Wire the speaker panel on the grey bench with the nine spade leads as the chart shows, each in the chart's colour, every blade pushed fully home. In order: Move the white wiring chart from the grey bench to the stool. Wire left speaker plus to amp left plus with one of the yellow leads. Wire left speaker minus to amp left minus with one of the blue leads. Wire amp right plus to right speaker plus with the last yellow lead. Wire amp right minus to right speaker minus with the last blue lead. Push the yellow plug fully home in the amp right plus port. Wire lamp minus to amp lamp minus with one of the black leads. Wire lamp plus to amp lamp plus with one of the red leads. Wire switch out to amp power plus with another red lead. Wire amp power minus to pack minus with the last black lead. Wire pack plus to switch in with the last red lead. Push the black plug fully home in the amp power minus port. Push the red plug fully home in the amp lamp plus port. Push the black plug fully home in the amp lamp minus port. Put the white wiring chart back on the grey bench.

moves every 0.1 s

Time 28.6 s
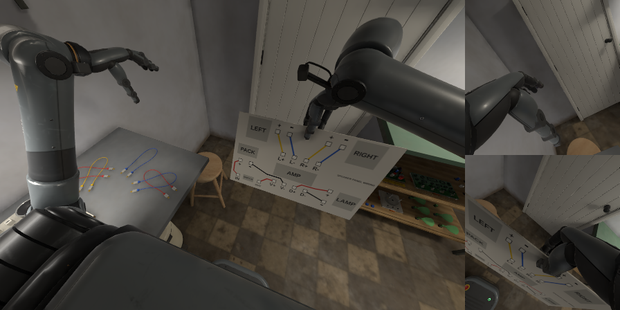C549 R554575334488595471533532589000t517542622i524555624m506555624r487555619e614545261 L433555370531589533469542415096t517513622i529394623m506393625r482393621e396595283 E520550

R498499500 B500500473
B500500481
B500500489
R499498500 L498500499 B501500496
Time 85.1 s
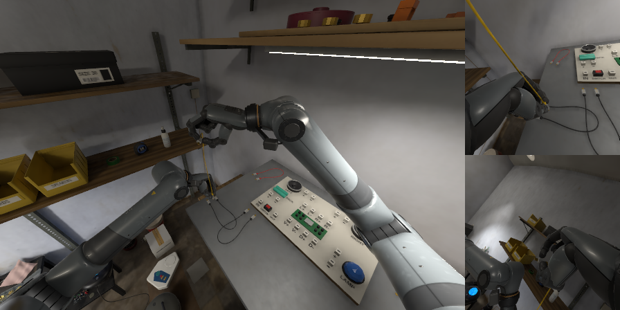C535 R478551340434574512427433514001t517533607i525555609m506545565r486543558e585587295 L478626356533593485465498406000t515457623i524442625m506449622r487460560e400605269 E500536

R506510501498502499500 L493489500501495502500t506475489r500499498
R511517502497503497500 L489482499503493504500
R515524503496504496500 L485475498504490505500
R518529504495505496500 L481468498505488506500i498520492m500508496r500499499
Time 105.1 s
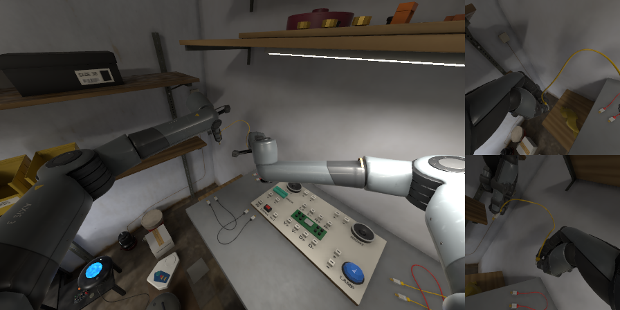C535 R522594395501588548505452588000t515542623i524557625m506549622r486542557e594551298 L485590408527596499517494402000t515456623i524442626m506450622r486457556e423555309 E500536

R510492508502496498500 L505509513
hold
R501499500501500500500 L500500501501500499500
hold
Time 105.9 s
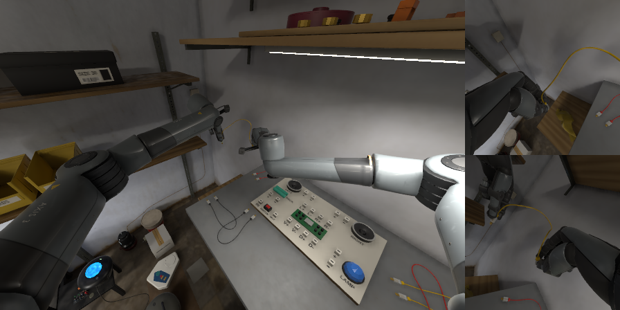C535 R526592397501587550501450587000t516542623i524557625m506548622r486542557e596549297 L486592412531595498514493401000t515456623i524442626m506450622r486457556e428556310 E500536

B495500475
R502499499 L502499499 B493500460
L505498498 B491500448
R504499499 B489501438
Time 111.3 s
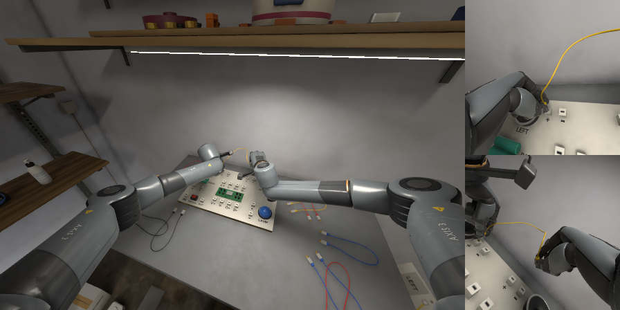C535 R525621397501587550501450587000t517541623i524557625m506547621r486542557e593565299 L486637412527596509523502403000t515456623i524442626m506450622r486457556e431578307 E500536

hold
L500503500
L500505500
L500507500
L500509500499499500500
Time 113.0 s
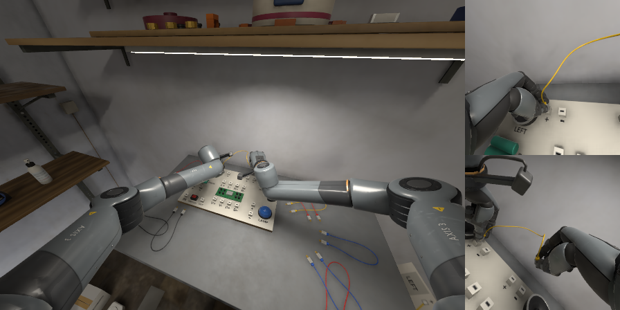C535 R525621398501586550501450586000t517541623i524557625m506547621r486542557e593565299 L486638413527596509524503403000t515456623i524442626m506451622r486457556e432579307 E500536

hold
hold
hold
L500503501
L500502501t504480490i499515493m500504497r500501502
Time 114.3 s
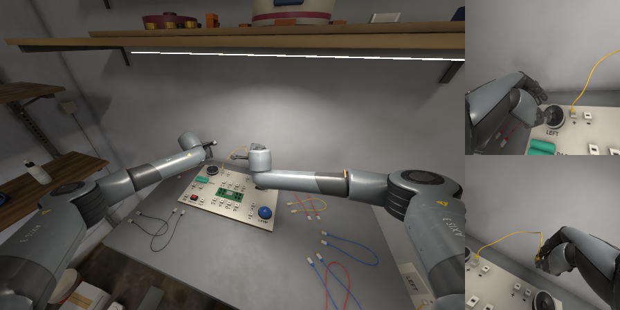C535 R521610396490592539533466588000t517541623i524557625m506547621r486542557e590561301 L470618411527595512517508402024t517474623i525433625m506434624r487460567e414572304 E500536

R469493495491518515500 L479456501510516503500t500499500
R466498494490518515500t506522491e467504515 L480464502512520504500
R466504494490517515500e468505512 L479476504513522504500
R468510494491517514500e469509509 L479487504513522503500
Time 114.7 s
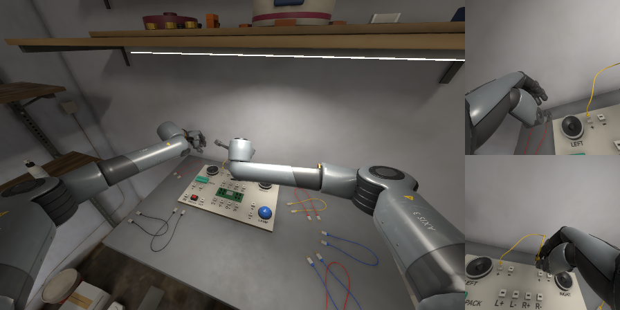C535 R506611393478593530561489579000t517540624i524557625m506546621r486542557e578564306 L461605413527594521486526404023t517473623i525433625m506434624r487460567e404565299 E500536

R474520495492515513500 L479496504513522503500
R480528497493513512500 L479501504513521503500
R483533498494511510500 L482509504512519504500
R485533499496508507500 L485517504511517504500e505520500
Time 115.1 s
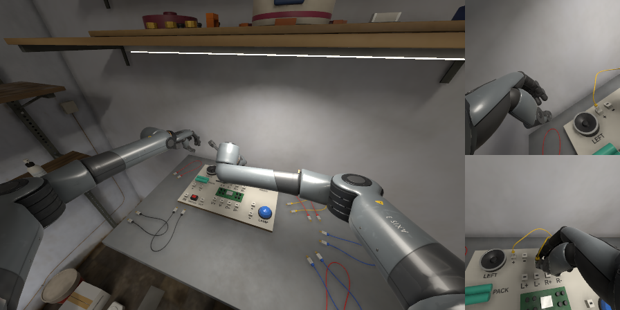C535 R497623392468591525575508566000t517540624i524556625m506546621r486542557e567571308 L453607415530591530458541419023t517473623i525433625m506434624r487460567e400562297 E500536

R485532499498506505500 L490525502511516503500e510534500
R486527499499503503500 L496531501509515503500
R488521499 L502532501508513503500
R493513500t504529487i499483493m500494497 L506525501506509502500
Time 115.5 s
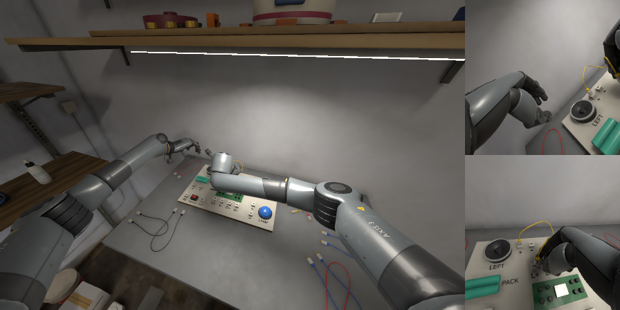C535 R491634391466591525577512563000t517541624i524557625m506546621r486542557e560577307 L452619416535587535442549435023t517473623i525433625m506434624r487460567e406576297 E500536

R497507500 L506516500503505501500
L503506499501502501500
L500501499
hold
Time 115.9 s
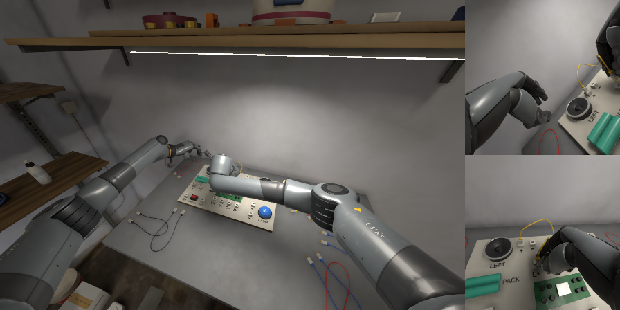C535 R490635391465590525577512563000t516542623i524558626m506547622r486542557e558578307 L453621416535587535439550438023t517473623i525433625m506434624r487460567e409579298 E500536

R500500500i498480493m500493496
hold
hold
Rt504527487i498479491m500492496
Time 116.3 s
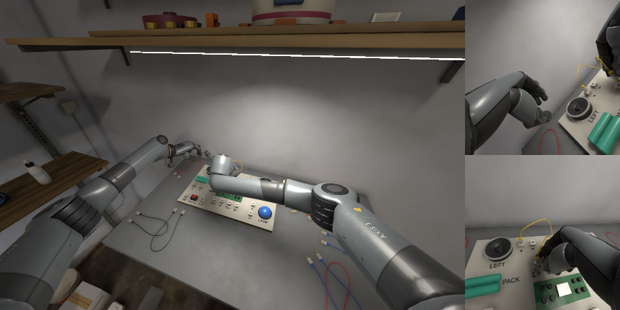C535 R490635391465590525577512563000t516543623i524558627m506547622r486542557e558578307 L453621416535587535439550438023t517473623i525433625m506434624r487460567e409578298 E500536

hold
hold
hold
R500502500502501501500
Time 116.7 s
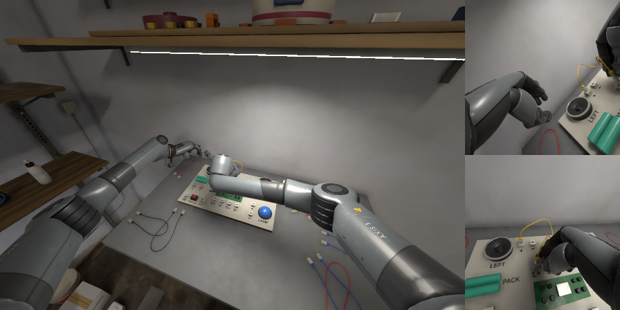C535 R490635392465590526577512563000t516542623i524558626m506547622r486542557e558578307 L453621416535587535439550438023t517473623i525433625m506434624r487460567e409578298 E500536

R500504500504501501500
R501506500505500501500
R501507500506500501500e504502499
R501506500505500500500e503501499
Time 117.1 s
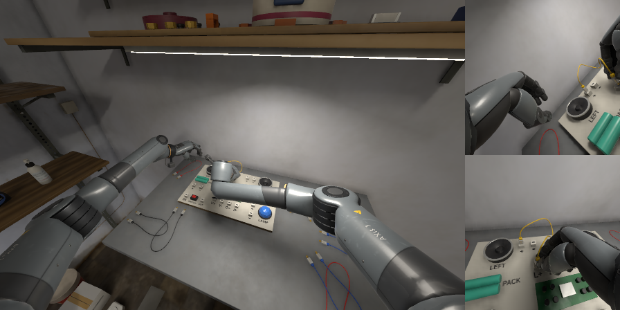C535 R491638392464588533577508563000t516542623i524558626m506547622r486542557e559579306 L453621416535587535439550438023t517473623i525433625m506434624r487460567e409578298 E500536

R500503500
R500503500
hold
R500501500
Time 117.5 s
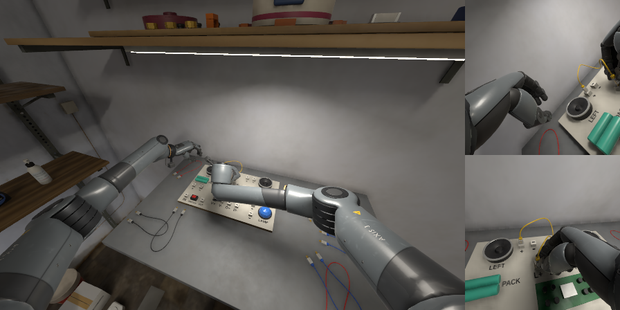C535 R491638392465587534577507563000t516543623i524558626m506547622r486542557e559580306 L453621416535587535439550438023t517473623i525433625m506434624r487460567e409578299 E500536

hold
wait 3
R500502500
R500504500
R500506500
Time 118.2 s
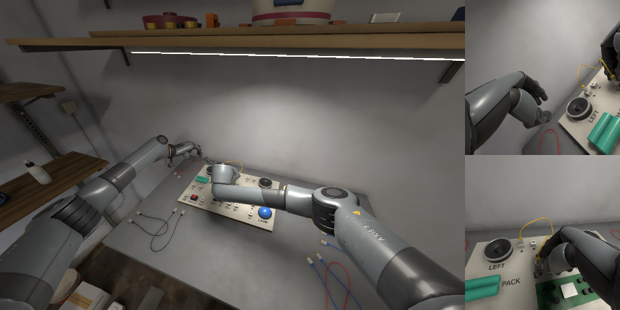C535 R491639392465587534577507563000t516543623i524558626m506547622r486542557e559580306 L453621416535587535439550438023t517473623i525433625m506434624r487460567e409578299 E500536

R499507500
R499509500
R499510500
R499511500
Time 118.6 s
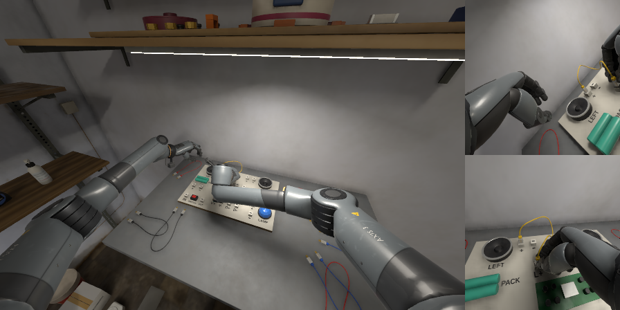C535 R491640393465587534577507563000t516543623i524558626m506547622r486542557e558581306 L453621416535587535439550438023t517473623i525433625m506434624r487460567e409579299 E500536

R499511500
R500512500
R499514500499500500500
R499516500
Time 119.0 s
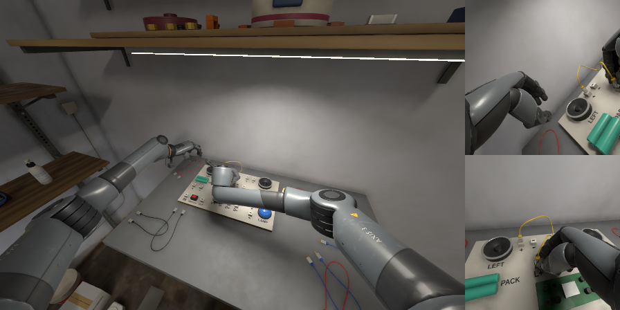C535 R491641393464587535577506563000t516543623i524558626m506547622r486542557e558582307 L453621416535587536439550438023t517473623i525433625m506434624r487460567e409579300 E500536

R500502501499500500500
R499501501
hold
hold
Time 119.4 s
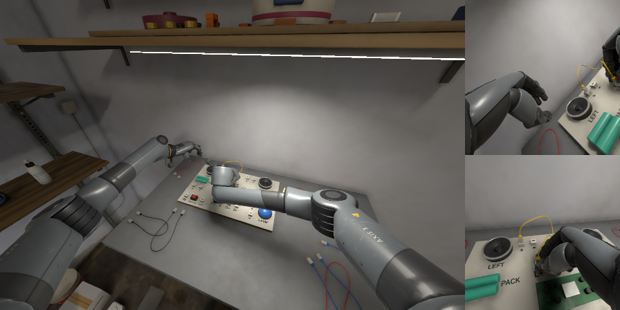C535 R491640392464587535577507563000t516543623i524558626m506547622r486542557e559581305 L453621416535587535439550438023t517473623i525433625m506434624r487460567e409578299 E500536

hold
hold
hold
R500501501
hold
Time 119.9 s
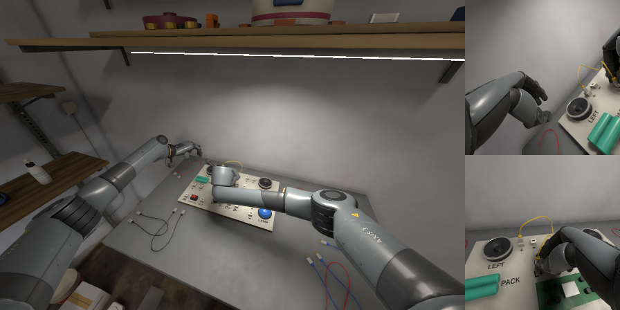C535 R491640392464587534577507563000t516543623i524558626m506547622r486542557e559581306 L453621416535587535439550438023t517473623i525433625m506434624r487460567e409578299 E500536

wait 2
Rt503519492i499486495m500495497
R499502500t501505498i500497499m500499499
R499502500499500500500t500499500i500501500m500501500
Rt500499500i500501500m500501500
Rt499498500i500501500m500502500
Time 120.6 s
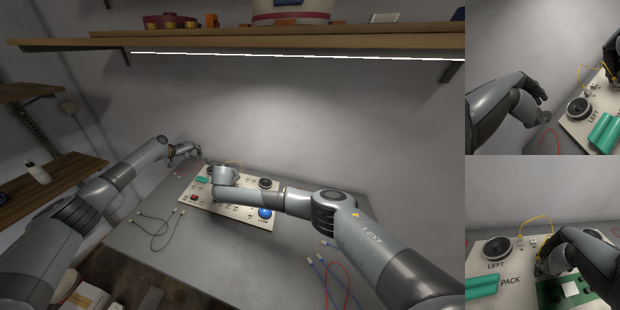C535 R491641392464587534577507563000t516541624i525560627m506548622r486542557e559581306 L453621416535587535439550438023t517473623i525433625m506434624r487460567e409578299 E500536

Rt499498499i500502499m500503500
Rt499494500i500505499m500509501r500499502
Rt500488500i501511498m500515502r500499505
Ri501506499m500514502r500498506
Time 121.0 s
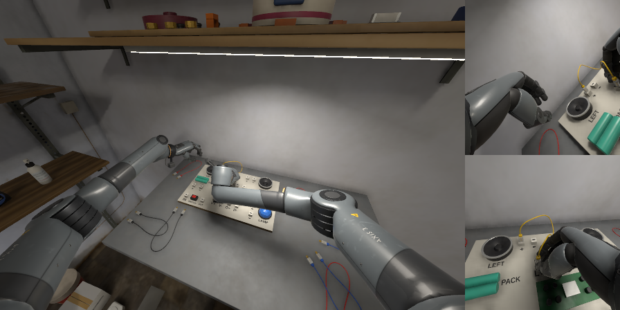C535 R490641392464587533577507563010t516535623i525565625m506557623r487541559e558582305 L453621416535587535439550438023t517473623i525433625m506434624r487460567e409578298 E500536

Rt501493500i500502499r500499506
Ri500498500m500504501r500499505
Rm500503501
R500499499
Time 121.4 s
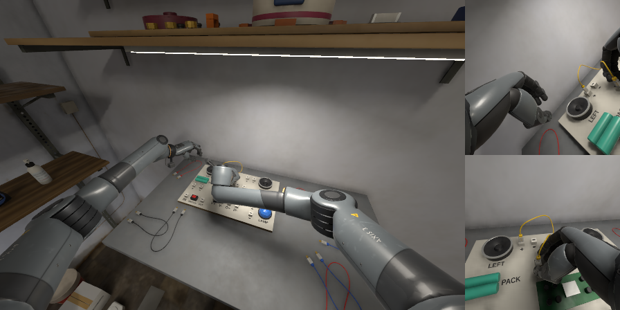C535 R490641392464587534577507563022t517528623i525567625m506565624r487540566e558582305 L453621416535587535439550438023t517473623i525433625m506434624r487460567e409578299 E500536

R501496499
R503492498 L500498499
R505486494 L500492497
R507478491 L499483495
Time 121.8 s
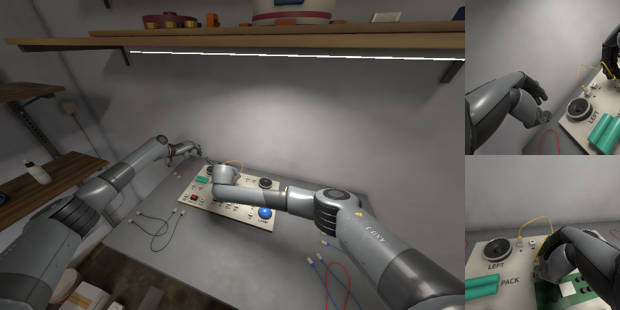C535 R492638391464587534577507563023t517528623i525567625m506567625r487540566e561580305 L453620415535587535439550438023t517473623i525433625m506434624r487460567e408578298 E500536

R509469488 L499472491500498500500
R509460486e522484502 L502466487498496500500
R508455487e519480503 L507467483496492501500
R507453489e516480502 L511472481495489501500
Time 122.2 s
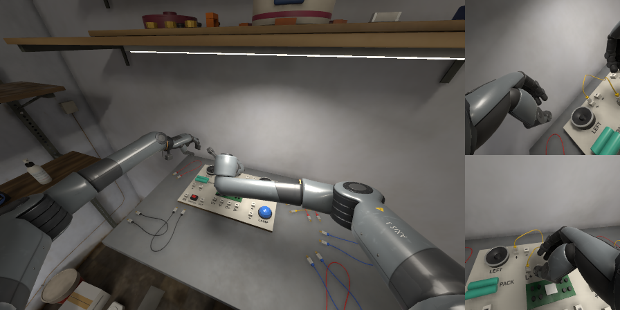C535 R495621386464587534577507563023t517528623i525567625m506567625r487540566e570574306 L454607410531588535443547432023t517473623i525433625m506434624r487460567e398570293 E500536

R506459492499499499500e511482502 L514481481495488500500
R505466495500498499500 L517489483494488499500
R504470497500497499500 L518494484494487499500
R511472495500495498500 L518495483493484500500
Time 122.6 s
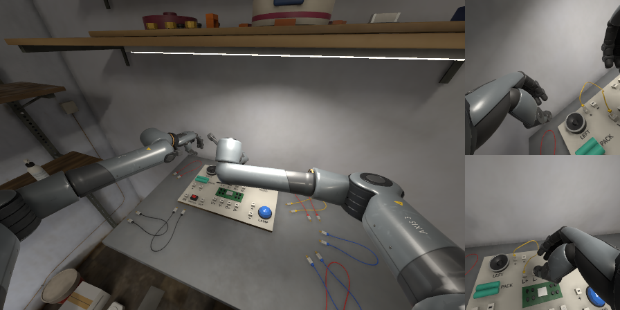C535 R497605383464587533576506565023t517528623i525567625m506567625r487540566e575568307 L460602402524591532457540419023t517473623i525433625m506434624r487460567e392565289 E500536

R523474492500491495500 L522492479491480501500
R537479488500485493500e541483485 L527489475489476501500e509506508
R549488485500480491500e553483475 L529489474489474501500
R556495484501478490500e556485466 L529490474489474501500
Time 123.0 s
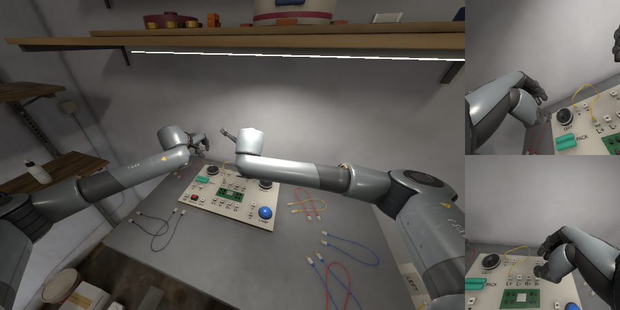C535 R512597378467591526561499579023t517528623i525567625m506567625r487540566e592562300 L470599392513596525487527405023t517473623i525433625m506434624r487460567e396568292 E500536

R558499484501477489500e555485458 L528491475489475501500
R558500484500476489500e550479454 L527491475488475502500
R557500483500476489500e544476449 L526491474487475502500
R555499484501477490500e536475448 L526491474488476502500
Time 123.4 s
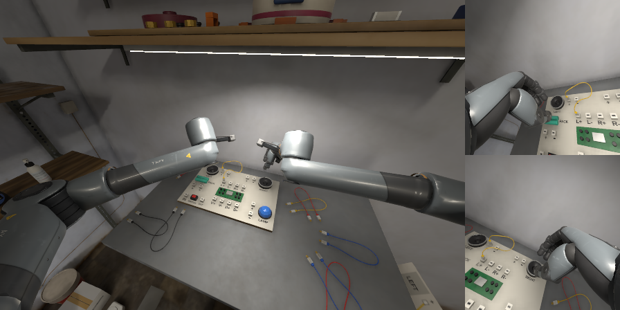C535 R537596370475595517528490595023t517528623i525567625m506567625r487540566e613553280 L480594380504599512523511403023t517473623i525433625m506434624r487460567e408567301 E500536

R549499486501480491500 L523493477490479502500
R539500488500484493500 L518495482491483502500
R526499492500489495500 L512496488493489501500
R514500496500493497500 L507498493496494501500
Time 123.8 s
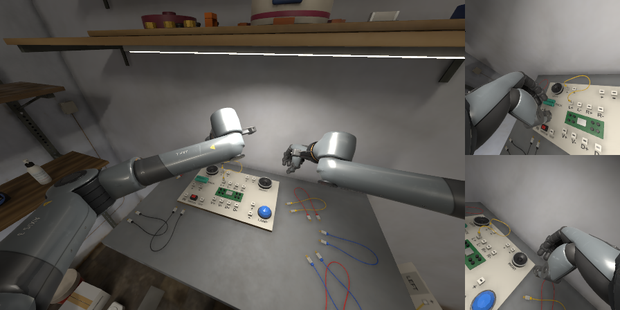C535 R554596365482597513503487599023t517528623i525567625m506567625r487540566e620545264 L488591372500600502547501412023t517473623i525433625m506434624r487460567e420566307 E500536

R505500499500497498500 L502500498498497500500
L500500500499499500500
hold
hold
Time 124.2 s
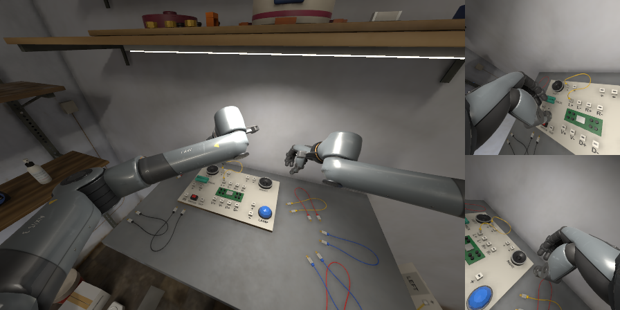C535 R556596364483598513500487599023t517528623i525567625m506567625r487540566e621544263 L489591371500600500549500413023t517473623i525433625m506434624r487460567e422566308 E500536

Lt499501500i500499500
Lt499508502i501490502m500508495
Lt499522502i502476502m500520479
Lt500533499i503470500m500522462
Lt501531497i503473497m500512461
